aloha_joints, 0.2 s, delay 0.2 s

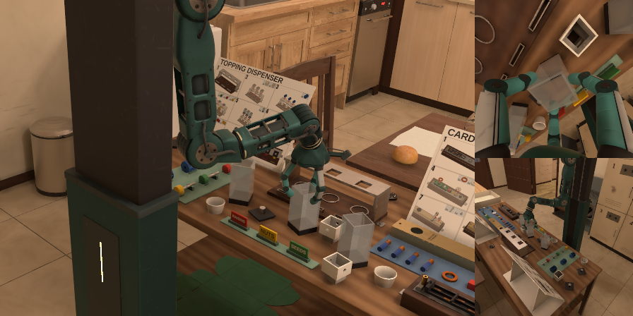R joints 26 -2 106 22 -71 145, 408 -114 112, 0 0 -100, -99 -14 0, 60, tips 0 -40 152, 31 18 152, -34 20 152. Torso joints 779. Base. Camera -810 -867 883, 70 57 -43, 65 -76 6
[0.452, -0.035, 1.858, 0.393, -1.236, 2.538, 0.41, 0.000, -0.040, 0.152, 0.031, 0.018, 0.152, -0.034, 0.020, 0.152, 0.779, 0.000, 0.000, 0.000]

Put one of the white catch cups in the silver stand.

[0.459, -0.028, 1.943, 0.391, -1.326, 2.560, 0.31, 0.000, -0.027, 0.149, 0.019, 0.010, 0.147, -0.017, 0.010, 0.147, 0.779, 0.000, 0.000, 0.000]
